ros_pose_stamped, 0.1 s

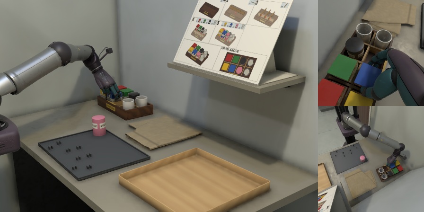R 729 239 80, 42 19 -89, -3 -97 -23, 51, tips 15 13 124, 24 78 125, 6 79 125, -10 43 56, -22 42 51. Base. Camera -342 -1607 717, 56 77 -32, 81 -59 -2
pose: {position: {x: 0.7289, y: 0.2388, z: 0.0800}, orientation: {x: -0.971, y: 0.041, z: -0.211, w: 0.107}}
gripper: {position: 0.0506}
thumb: {thumb_x: 0.0152, thumb_y: 0.0130, thumb_z: 0.1243}
index: {index_x: 0.0238, index_y: 0.0781, index_z: 0.1252}
middle: {middle_x: 0.0062, middle_y: 0.0791, middle_z: 0.1252}
ring: {ring_x: -0.0100, ring_y: 0.0432, ring_z: 0.0557}
little: {little_x: -0.0219, little_y: 0.0418, little_z: 0.0508}
base: {forward: 0.0000, left: 0.0000, turn_left: 0.000}

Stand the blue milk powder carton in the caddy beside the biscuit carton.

pose: {position: {x: 0.7289, y: 0.2388, z: 0.0774}, orientation: {x: -0.971, y: 0.041, z: -0.209, w: 0.107}}
gripper: {position: 0.0356}
thumb: {thumb_x: 0.0157, thumb_y: 0.0234, thumb_z: 0.1234}
index: {index_x: 0.0228, index_y: 0.0737, index_z: 0.1254}
middle: {middle_x: 0.0061, middle_y: 0.0737, middle_z: 0.1240}
ring: {ring_x: -0.0101, ring_y: 0.0435, ring_z: 0.0556}
little: {little_x: -0.0215, little_y: 0.0418, little_z: 0.0507}
base: {forward: -0.0001, left: -0.0002, turn_left: 0.000}
